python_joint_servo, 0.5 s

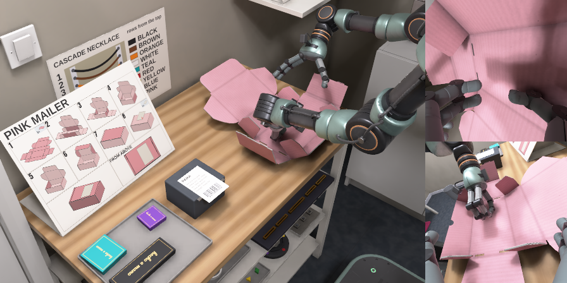R joints 34 5 46 56 -92 3, 550 -98 125, -10 79 -60, 97 -6 -24, 126, tips 0 -93 134, 12 93 135, -12 93 135. L joints 17 -8 57 40 -69 -104, 512 -3 33, 12 -71 -70, 11 71 -70, 36, tips 0 25 127, 12 -27 131, -12 -28 131. Torso joints 854. Base. Camera -62 987 927, 51 -56 -65, -75 -66 -1
right.servo_j([0.585, 0.080, 0.796, 0.970, -1.604, 0.049])
right.gripper.move(0.126)
right.move_thumb(0.000, -0.093, 0.134)
right.move_index(0.012, 0.093, 0.135)
right.move_middle(-0.012, 0.093, 0.135)
left.servo_j([0.295, -0.146, 0.998, 0.691, -1.209, -1.822])
left.gripper.move(0.036)
left.move_thumb(0.000, 0.025, 0.127)
left.move_index(0.012, -0.027, 0.131)
left.move_middle(-0.012, -0.028, 0.131)
torso.move(0.854)
base.move(0.000, 0.000, 0.000)

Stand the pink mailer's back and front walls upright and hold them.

right.servo_j([0.660, 0.077, 0.498, 0.984, -1.483, -0.091])
right.move_thumb(0.000, -0.093, 0.133)
left.servo_j([0.321, -0.128, 0.896, 0.766, -1.184, -1.885])
left.gripper.move(0.050)
left.move_thumb(0.000, 0.040, 0.132)
left.move_index(0.012, -0.028, 0.131)
torso.move(0.853)
